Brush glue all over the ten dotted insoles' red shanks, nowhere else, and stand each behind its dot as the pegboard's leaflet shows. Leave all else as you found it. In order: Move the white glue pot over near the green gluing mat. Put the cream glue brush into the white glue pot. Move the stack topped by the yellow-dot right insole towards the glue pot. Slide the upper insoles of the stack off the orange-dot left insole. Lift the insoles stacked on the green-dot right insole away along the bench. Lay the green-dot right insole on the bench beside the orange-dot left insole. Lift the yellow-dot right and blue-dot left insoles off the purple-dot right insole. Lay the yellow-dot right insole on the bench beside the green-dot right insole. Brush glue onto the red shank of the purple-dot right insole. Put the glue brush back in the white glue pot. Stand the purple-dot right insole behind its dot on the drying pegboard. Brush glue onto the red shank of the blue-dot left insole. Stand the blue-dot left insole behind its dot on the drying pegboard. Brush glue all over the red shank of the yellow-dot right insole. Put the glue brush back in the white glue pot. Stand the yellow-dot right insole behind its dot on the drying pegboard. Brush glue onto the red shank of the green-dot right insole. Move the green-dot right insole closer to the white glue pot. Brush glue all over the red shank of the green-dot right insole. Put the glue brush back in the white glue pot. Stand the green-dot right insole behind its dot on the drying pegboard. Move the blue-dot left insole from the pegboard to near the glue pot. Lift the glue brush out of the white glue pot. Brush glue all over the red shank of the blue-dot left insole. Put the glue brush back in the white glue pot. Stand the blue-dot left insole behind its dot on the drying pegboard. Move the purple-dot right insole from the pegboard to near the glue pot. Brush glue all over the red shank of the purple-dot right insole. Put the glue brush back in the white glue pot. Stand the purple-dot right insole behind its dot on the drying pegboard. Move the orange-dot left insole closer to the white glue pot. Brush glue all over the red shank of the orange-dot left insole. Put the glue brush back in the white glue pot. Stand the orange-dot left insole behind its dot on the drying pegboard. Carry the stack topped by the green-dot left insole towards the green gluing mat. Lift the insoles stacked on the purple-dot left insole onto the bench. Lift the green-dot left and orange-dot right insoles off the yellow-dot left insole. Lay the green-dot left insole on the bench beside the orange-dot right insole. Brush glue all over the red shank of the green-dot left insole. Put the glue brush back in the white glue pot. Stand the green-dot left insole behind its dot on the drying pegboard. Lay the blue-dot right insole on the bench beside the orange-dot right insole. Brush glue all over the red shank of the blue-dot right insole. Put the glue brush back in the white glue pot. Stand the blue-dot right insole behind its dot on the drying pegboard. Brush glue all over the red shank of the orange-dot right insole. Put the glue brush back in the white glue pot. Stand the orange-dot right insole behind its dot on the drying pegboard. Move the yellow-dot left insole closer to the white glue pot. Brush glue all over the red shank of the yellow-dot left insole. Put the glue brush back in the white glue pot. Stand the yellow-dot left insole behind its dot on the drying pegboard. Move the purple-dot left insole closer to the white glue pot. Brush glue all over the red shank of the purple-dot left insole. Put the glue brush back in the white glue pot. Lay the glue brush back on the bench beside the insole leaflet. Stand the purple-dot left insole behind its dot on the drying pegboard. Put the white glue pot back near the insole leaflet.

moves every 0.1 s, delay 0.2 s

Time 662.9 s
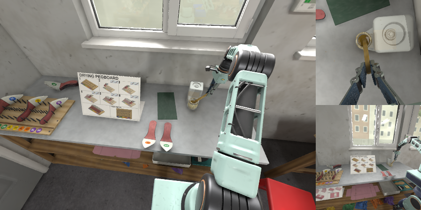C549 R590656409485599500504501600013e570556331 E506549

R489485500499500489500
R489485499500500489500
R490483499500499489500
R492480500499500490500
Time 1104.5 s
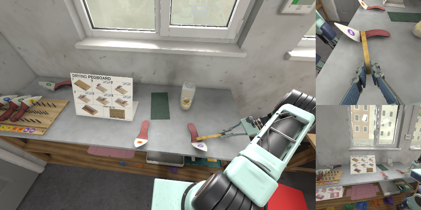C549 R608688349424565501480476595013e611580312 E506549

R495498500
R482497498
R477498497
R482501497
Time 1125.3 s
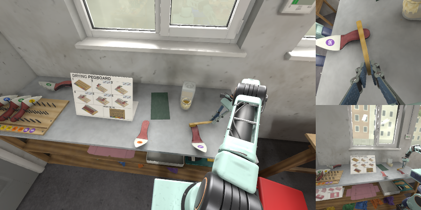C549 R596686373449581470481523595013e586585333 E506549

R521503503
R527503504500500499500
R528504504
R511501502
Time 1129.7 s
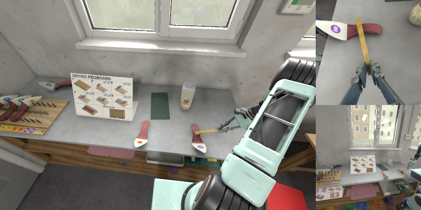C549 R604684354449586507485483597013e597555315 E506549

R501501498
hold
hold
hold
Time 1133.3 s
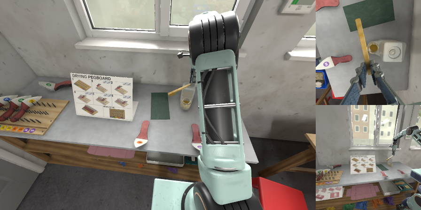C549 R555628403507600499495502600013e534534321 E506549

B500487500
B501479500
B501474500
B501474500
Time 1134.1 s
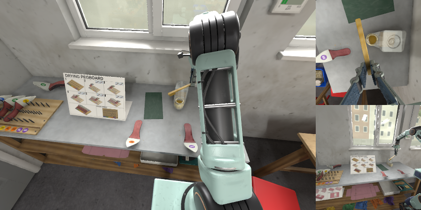C549 R555628403507600499495501600013e534534321 E506549

hold
R499500502500500495500 B500499500
R499500504500500490500
R497500506501500486500
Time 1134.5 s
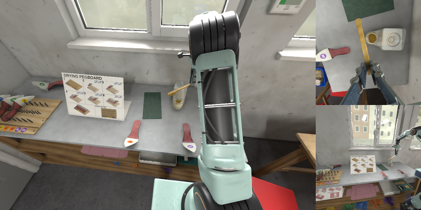C549 R555628403507600499495501600013e534534321 E506549

R495500507501500483500
R495500507501500482500
R496499508501500482500
R496499507501500482500
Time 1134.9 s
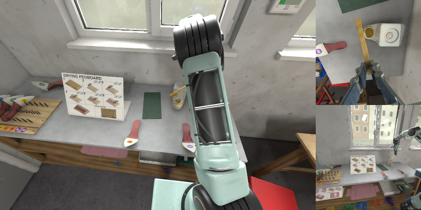C549 R554628405526597500495501600013e525537321 E506549

R496500507501500482500
R496500507501500482500
R496500507501500482500
R495505506501500485500
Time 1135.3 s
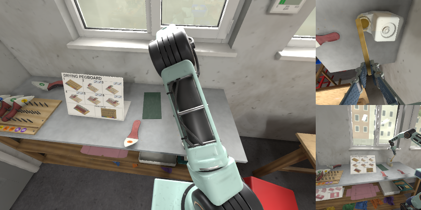C549 R553628408551586502495501600013e513544322 E506549

R495512505500500489500
R496519503
R497523501
R499523500500499503500
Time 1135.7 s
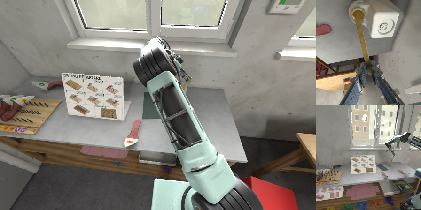C549 R551630411569573503496501600013e503555325 E506549

R501523500500499505500
R503522500500500506500
R503521500500500507500
R504517500500500508500
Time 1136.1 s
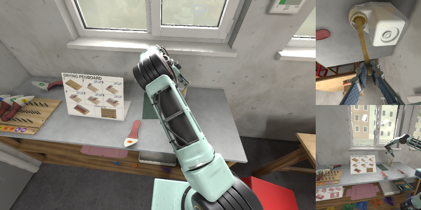C549 R550641411567574503495501600013e503559327 E506549

R507513500500500508500
R508511500500500508500
R508510500500500508500
R509509500500500508500
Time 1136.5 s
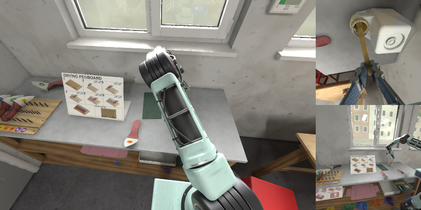C549 R552648411560580502495501600013e507558328 E506549

R509509501500500508500
R508507501500500507500
R506506500500500506500
R504503500
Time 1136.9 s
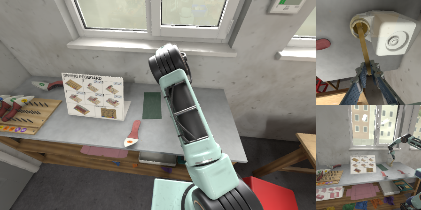C549 R555652411550586502495501600013e514556330 E506549

R501501500500500501515
hold
hold
hold
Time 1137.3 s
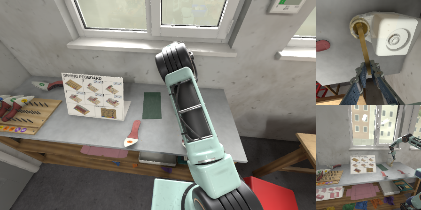C549 R558654412544590502496500600013e517555331 E506549

hold
hold
hold
hold
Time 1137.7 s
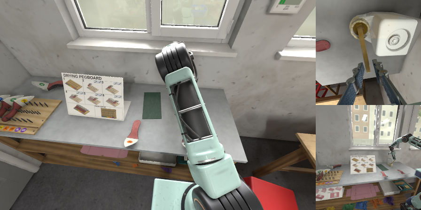C549 R557654412544590502496500600028e517555331 E506549

R500499500
R497494500
R494486500500500501518
R495478500500500506500
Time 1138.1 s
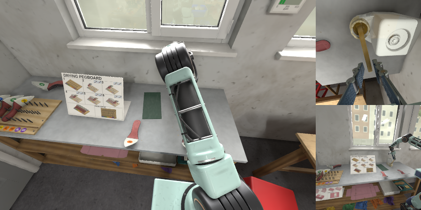C549 R557654412544590502496500600028e517555331 E506549

R499475500499500513500
R508480501499500521500
R514490502499500527500
R516500502499500528500
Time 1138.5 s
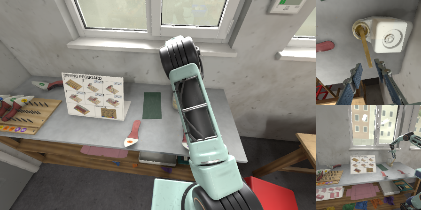C549 R556646412535594501496501600045e522549329 E506549

R515506502500499526500
R511507502500500521500
R507506501500500514500
R503504500
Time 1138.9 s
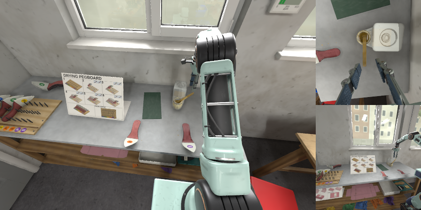C549 R561644413497600499495500600046e545547331 E506549

hold
hold
hold
hold
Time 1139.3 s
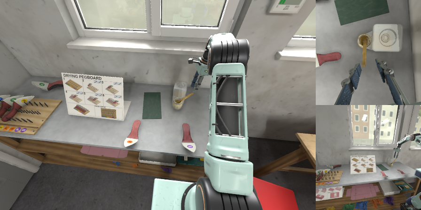C549 R563646413485599499495500600046e552550332 E506549

hold
hold
hold
hold
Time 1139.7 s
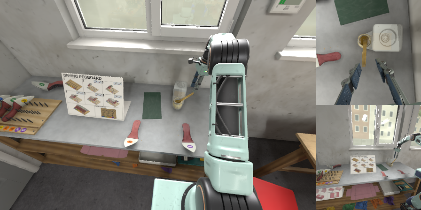C549 R563646413485599499495500600046e552550332 E506549

hold
hold
hold
hold
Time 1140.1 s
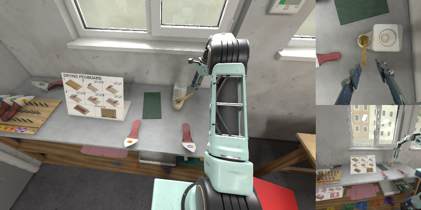C549 R563646413485599499495500600046e552550332 E506549

hold
hold
hold
R500502497500505501490
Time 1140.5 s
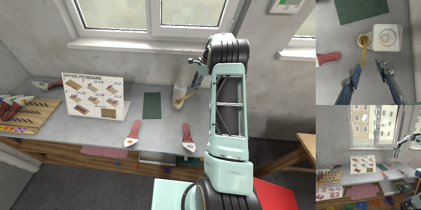C549 R563646413485599499495500600046e552550332 E506549

R499505494499510501500
R499508492499512500500
R498512492499512500500
R497517495
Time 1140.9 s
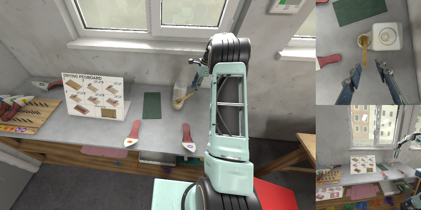C549 R563647411484599500503501600039e552549332 E506549

R497520499500502500500
R497520500
R497516500
R498509500
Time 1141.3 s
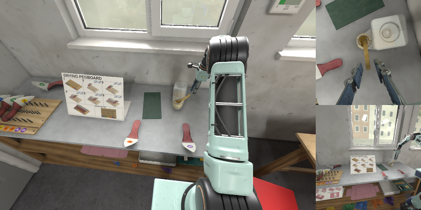C549 R562654409484599501513502599036e550549332 E506549

hold
hold
R501499500500500500474
hold
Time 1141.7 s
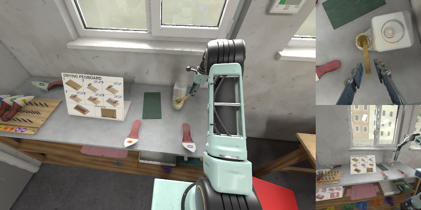C549 R561658409484599501513502599036e550551333 E506549

hold
hold
hold
hold
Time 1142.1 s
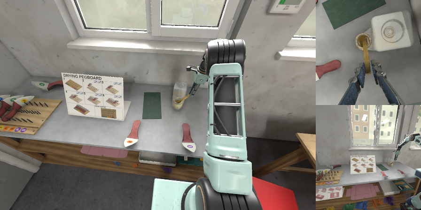C549 R561658409484599501513502599020e550551333 E506549

R500500500500500500496
hold
hold
hold
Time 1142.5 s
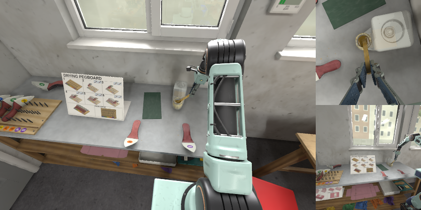C549 R561658409484599501513502599013e550551333 E506549

hold
R496496500499500496500
R492491500499500492500
R489487501500499490500
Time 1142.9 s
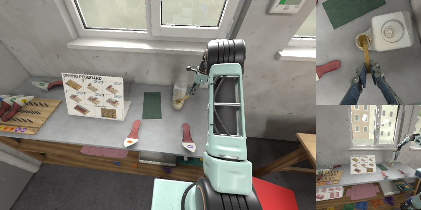C549 R561658409484599501513502599013e550551333 E506549

R489486500499499489500
R489486500499499489500
R489486501499499489500
R491484500499499489500
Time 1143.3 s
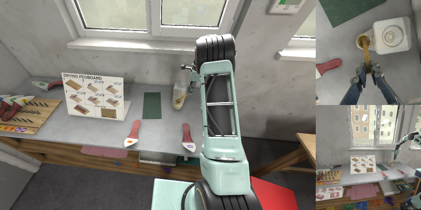C549 R557653409498600500513501599013e540547331 E506549

R492480501499500490500
R493476500498500491500
R495476500498500492500
R497482501499500494500
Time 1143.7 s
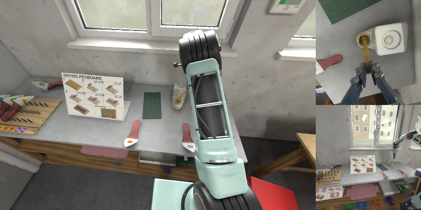C549 R553646410514599499512499599013e530545329 E506549

R498489500500500496500
R499494500
R499497500
R499498501499500499500
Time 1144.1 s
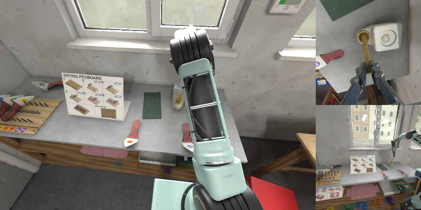C549 R552638410524597498512500599013e526545327 E506549

R499498500
R499498500
R499498500
R499498500
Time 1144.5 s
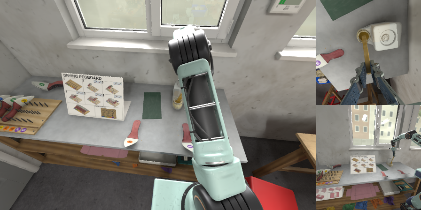C549 R551637410525597497512500599013e525545327 E506549

R499498500500500499500
R499497500
R499498500500500499500
R499498501
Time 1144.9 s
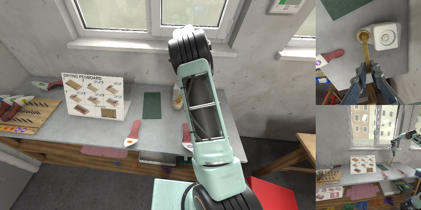C549 R551636410526597497512500599013e525545327 E506549

R499498501
R499498500500500499500
R499498500
R499498500
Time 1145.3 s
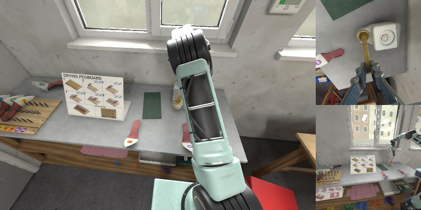C549 R550635410527596497512500599013e524545327 E506549

R499498500
R499497500500500499500
R499497500
R499498500
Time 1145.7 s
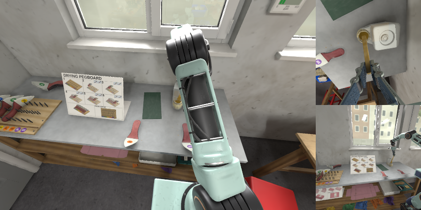C549 R550634410527596497512500599013e524545327 E506549

R499498500
R499498500500500499500
R499498500
R499498500
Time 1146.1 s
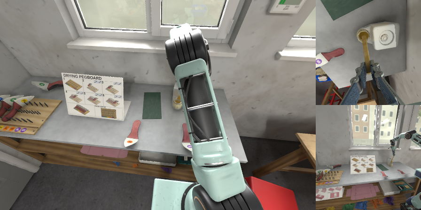C549 R550633410528596497512500599013e523545327 E506549

R499497500
R499497500499500499500
R499498500
R499499501500500499500
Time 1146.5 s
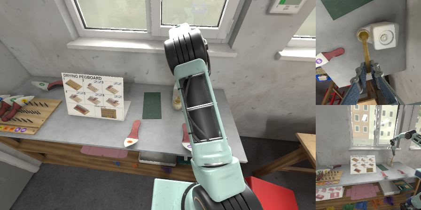C549 R549632410529596497512500599013e522544326 E506549

R499498500
R499498500
R499497500
R499496500500500499500
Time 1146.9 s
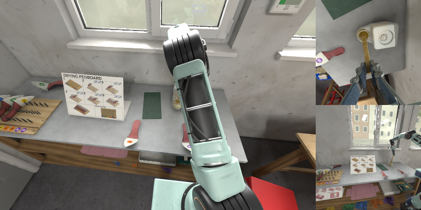C549 R549631410531595497511500599013e522545327 E506549

R501494498500500500500
R506496491500500506500
R513500482500499512500
R518507475500498516500
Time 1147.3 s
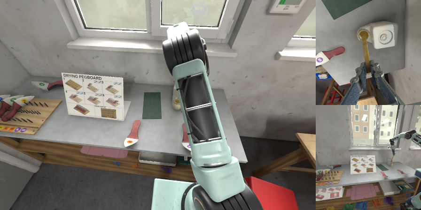C549 R549629410531595497511500599013e522544326 E506549

R519513472500498519500
R520518472500499520500
R520519473500499519500
R519521473500498519500
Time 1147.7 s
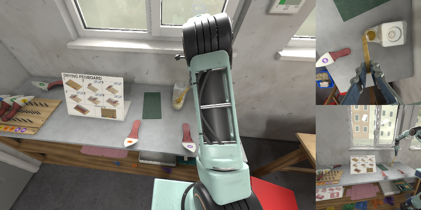C549 R555632400509600497509502600013e533534320 E506549

R519521473500498519500
R520523472501499518500
R519525472501499518500
R519527472501498519500
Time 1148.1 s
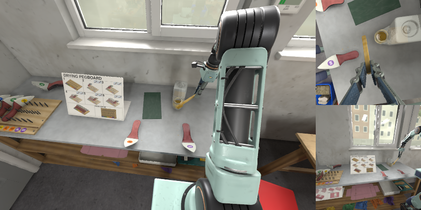C549 R564641388480598497506504600013e550531318 E506549

R520528473501498519500
R520529472501499519500
R520530472501499518500
R520532472502499518500
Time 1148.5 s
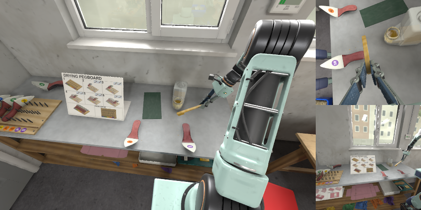C549 R573652376453588497502504600013e569536318 E506549

R520533472502499519500
R520535471502499519500
R519535474502499517500
R514528480502500513500
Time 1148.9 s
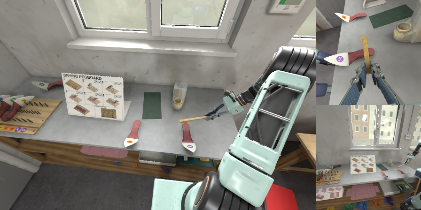C549 R582666364430572498500503600013e590552319 E506549

R509520486501500508500
R504510493500500503500
R501503498500500501500
hold
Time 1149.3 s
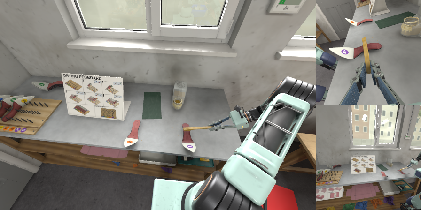C549 R588678355417556499499500600013e604572317 E506549

hold
R500499507500500499500
R499498513501500498500
R499498515501500497500
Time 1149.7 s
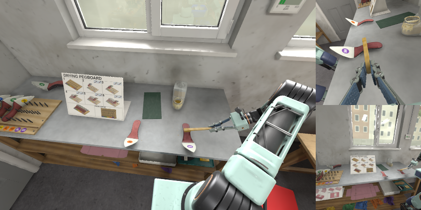C549 R589679355416555499499500600013e605573317 E506549

R500500514501501498500
R500509509501501499500
R500518503
R500515498502500500500
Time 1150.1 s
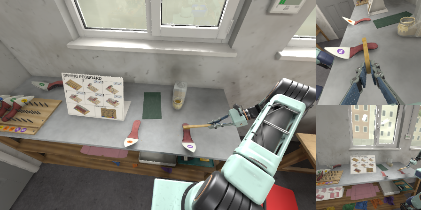C549 R588679360418558500499499600013e603573319 E506549

R500508494505500499500
R499502485511500498500
R498500476516500498500
R498502472517500499500
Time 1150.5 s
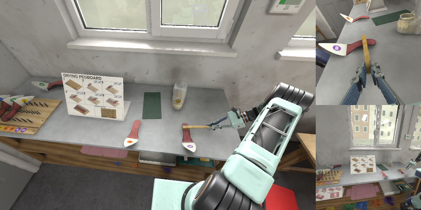C549 R588684360418558503500495600013e604577318 E506549

R499504472515500499500
R498507471510500499500
R498507474
R500497499495499500500
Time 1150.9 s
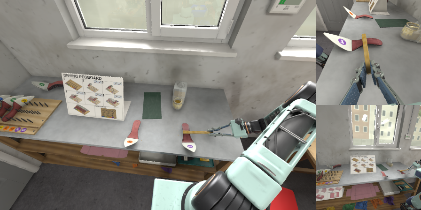C549 R587685351419557516500473596013e611569308 E506549

R502487528486499500500
R503489548479499500500
R503497550478500501500
R502502528487501500500
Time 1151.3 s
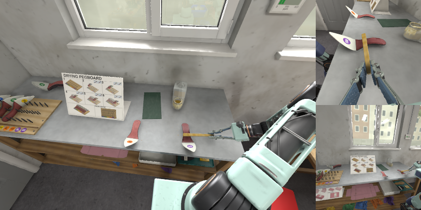C549 R588684348420558514500476597013e609568310 E506549

R499503501500501500500
R499501483511501500500
R499500475516501499500
R498502473517500499500
